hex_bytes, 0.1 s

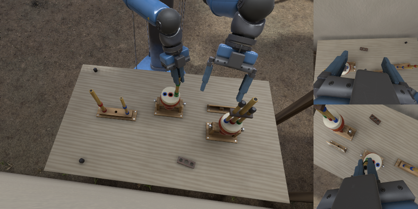R 77 598 396, 21 91 -37, -87 0 -49, 13. L 179 456 261, -22 77 -60, -94 0 34, 94. Base. Camera 881, -1 90 44, 100 2 0

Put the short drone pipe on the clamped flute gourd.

7F680181C800800800FFE800800800800800800000800800800
